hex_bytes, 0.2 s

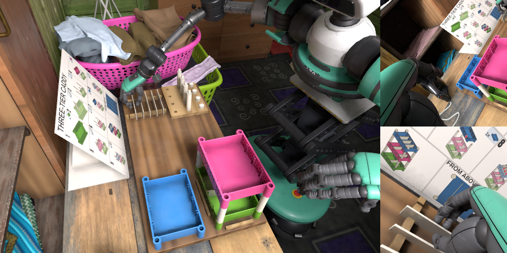R -199 698 797, 0 100 0, -96 -1 -29, 13, tips 15 33 124, 24 61 126, 6 61 125, -10 40 66, -21 39 60. L 267 392 232, -24 97 8, 92 25 -31, 96, tips 15 12 123, 21 -106 124, 4 -106 125, -12 -107 122, -28 -104 102. Base. Camera 752, 3 72 70, 100 -4 0

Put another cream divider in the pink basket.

800800800800800800E3F80081C8028007D68028007E0800800800800800800800800800800800800800000800800800800800800800800800800800800800800800800800800
